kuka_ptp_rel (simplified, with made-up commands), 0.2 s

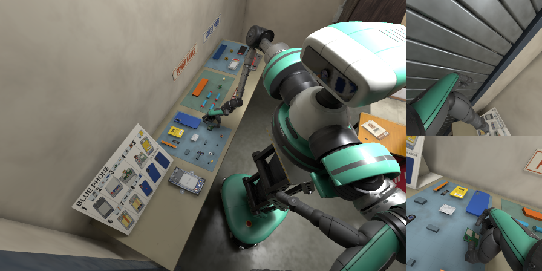R joints -30 90 -37 122 -32 -44 157, 283 -356 25, 27 30 -92, 81 -59 5, 24, tips 16 20 106, 16 74 107, 6 44 74, -10 40 66, -22 39 60. L joints 82 111 -23 132 96 -68 109, 333 321 686, 73 -55 -40, -61 -79 -3, 96, tips 15 12 123, 21 -106 124, 4 -106 125, -13 -107 122, -28 -104 102. Torso joints 428. Base. Camera 431 342 1000, -8 -55 -83, -98 17 -2

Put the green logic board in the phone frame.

R: PTP_REL {A1 0.24, A2 -2.36, A3 0.03, A4 -1.60, A5 -0.50, A6 0.78, A7 -1.34}
R: GRIP(24.4)
